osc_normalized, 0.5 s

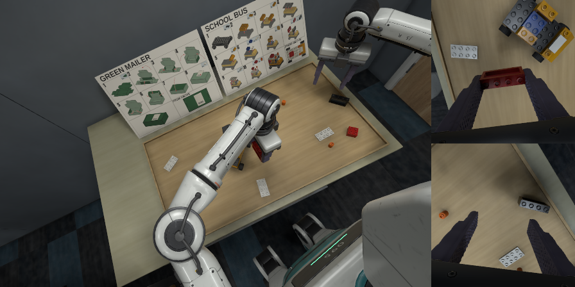R 491 -431 133, 0 0 -100, -84 -54 0, 78. L 446 -74 148, 0 1 -100, 98 -19 0, 63. Base. Camera 251 103 811, 42 -11 -90, -58 -80 -17

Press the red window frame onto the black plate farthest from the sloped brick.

[0.009, 0.006, -0.001, 0.000, 0.000, 0.000, -0.21, 0.001, 0.004, 0.000, -0.008, 0.004, 0.000, 0.17, 0.000, 0.000, -0.149]
